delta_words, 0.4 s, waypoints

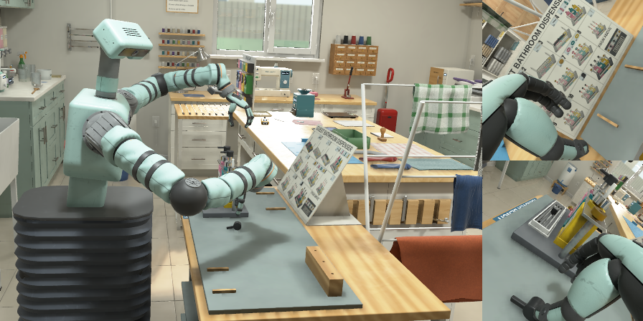R 14 547 1627, -23 96 14, -9 -16 98, 31, tips 13 8 105, 13 67 105, 5 36 62. L 11 358 2016, 0 100 0, -98 0 18, 39, tips 13 -13 104, 20 -65 105, 5 -65 105. Base. Camera 631, 1 24 97, 100 -5 0

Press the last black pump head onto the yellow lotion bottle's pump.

R down 5 near 6 tipaway 4 cw 28 tipleft 2 close 4t500504500i500500500m500500501 L right 0 open 1t500500500i500500500m500500500 B500500500
